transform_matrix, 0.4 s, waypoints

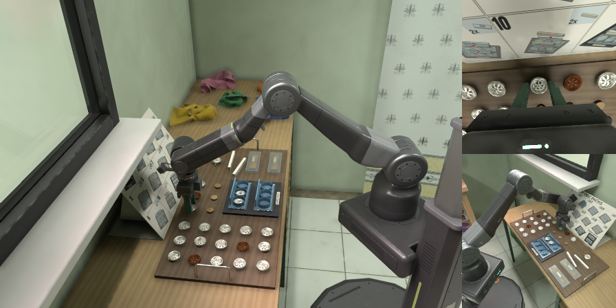R 413 564 33, 0 0 -100, 82 -57 0, 40. Base. Camera -664 884 938, 77 -35 -53, -44 -90 -5
matrix: 0.574 0.819 -0.001 0.413 0.819 -0.574 -0.001 0.564 -0.001 0.000 -1.000 0.033; gripper: 0.040
base: 0.000 0.000 0.000

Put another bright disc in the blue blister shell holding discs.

matrix: 0.574 0.819 -0.001 0.413 0.819 -0.574 -0.003 0.555 -0.003 0.001 -1.000 0.048; gripper: 0.035
